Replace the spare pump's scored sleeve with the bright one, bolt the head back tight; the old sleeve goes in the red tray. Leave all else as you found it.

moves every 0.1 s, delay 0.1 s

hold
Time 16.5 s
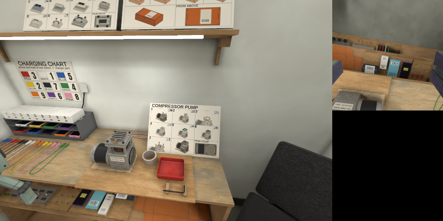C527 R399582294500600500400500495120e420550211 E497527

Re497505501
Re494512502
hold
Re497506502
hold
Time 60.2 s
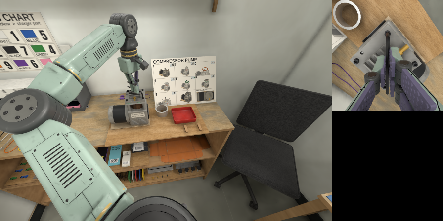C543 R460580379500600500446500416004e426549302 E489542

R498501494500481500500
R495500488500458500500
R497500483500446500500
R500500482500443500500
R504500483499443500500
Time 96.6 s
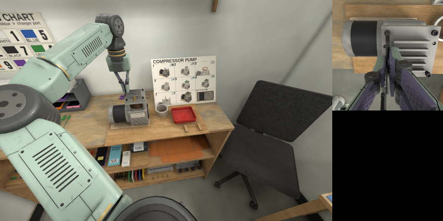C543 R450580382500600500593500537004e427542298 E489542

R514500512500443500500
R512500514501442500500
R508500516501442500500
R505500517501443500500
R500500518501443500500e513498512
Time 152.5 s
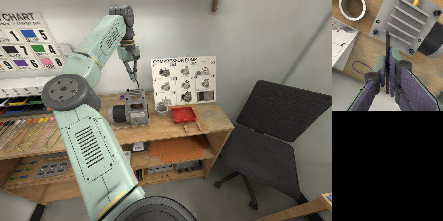C543 R458576399501600499410500457004e442547317 E489542

R512504507501532500500
R506503505501511500500
R502502503
hold
hold
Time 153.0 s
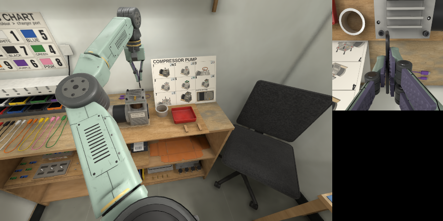C543 R461577401500600500401500484004e444548319 E489542

R505504503
R509508505
R507509504
R502506501
R500504500
R500504500
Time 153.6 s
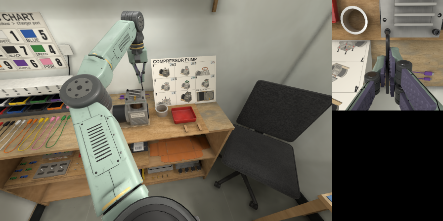C543 R464580403500600500401500484004e445550320 E489542

R500504500
hold
hold
R492500497500475500500
R485500493500450500500
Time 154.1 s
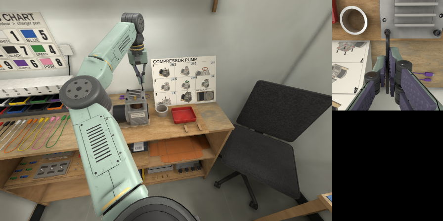C543 R463581403500600500402500481004e444550319 E489542

R483500489500440500500
R487500486499441500500
R490500483499441500500
R494500481499440500500
R499500480499440500500
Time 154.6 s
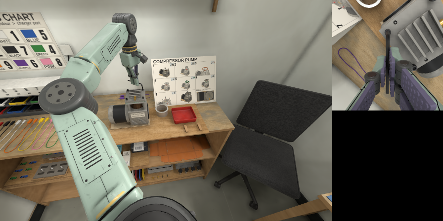C543 R456581395500600501484501401004e435548311 E489542

R503500480498441500500
R507500482498441500500
R511500484499441500500
R514500487500441500500
R517500490500440499500
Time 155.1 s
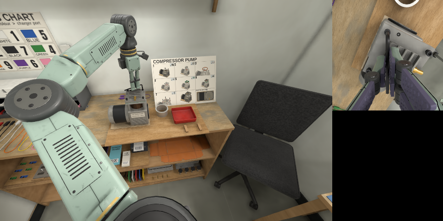C543 R460581385499600500581501442004e430543304 E489542

R519500494500440499500
R520500498500441499500
R520500503500440500500
R519500507500441500500e510496508
R517500511501439499500e508505512
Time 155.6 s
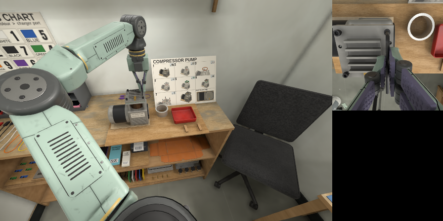C543 R470581385499600499588501547004e435537304 E489542

R514500514501440499500e509507514
R510500517501440500500e514501514
R506500518501441500500e516495511
R502500519501440500500e514501512
R498500520501439500500e513505514
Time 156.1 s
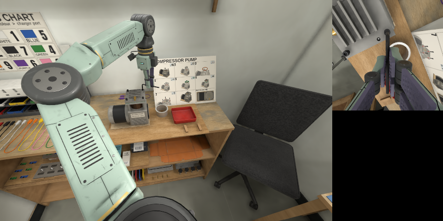C543 R475581393500600499508501600004e442538312 E489542

R493500519501440501500e512502511
R491500516501444501500
R494497509501468500500
R499494501501496500500
R505494493501526501500
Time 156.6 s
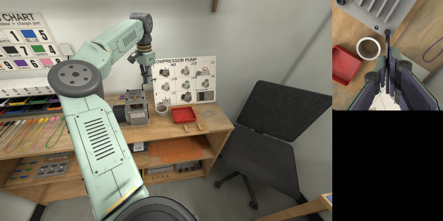C543 R472581400501600500431501572004e447539315 E489542

R508498487500547501500
R506500483499554500500
R503500481499555500500
R499500481500557500500
R495500482500557500500
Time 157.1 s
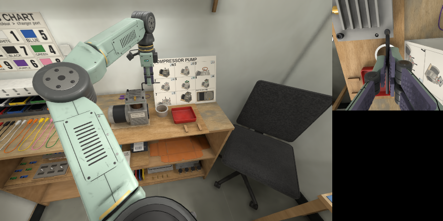C543 R475579391500600501523499597004e439540310 E489542

R491500483499558500500
R488500486499557500500
R486500489499556500500
R484500492499556500500
R482500495500558500500
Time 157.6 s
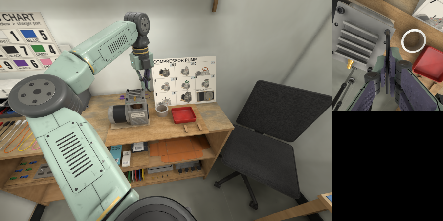C543 R469579384500600500593500537004e431545306 E489542

R481500499500557500500
R481500503500558500500
R483500507500557501500
R485501511500558501500e504497503
R487501514500558500500e507494504
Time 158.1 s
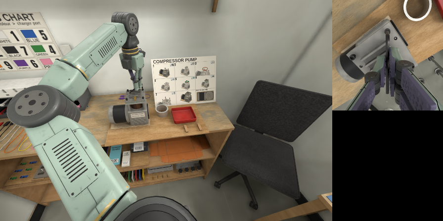C543 R459580386500600500571500429004e430549306 E489542

R490499516500558500500
R494500518501558500500
R499500519501558500500
R501500518501554501500
R501500511501533501500
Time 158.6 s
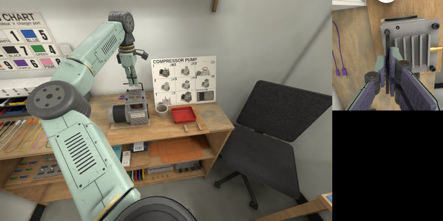C543 R456579395501600500483500401004e437550313 E489542

R500500504500513501500
R500500500500503500500
hold
hold
R501501500
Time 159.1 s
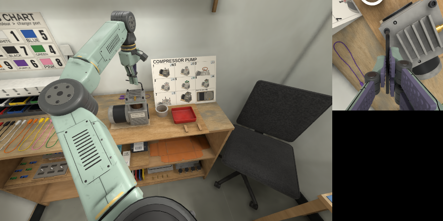C543 R456579396500600500464500407004e437550314 E489542

R501503500
R501505500
R500505500
hold
R500501500
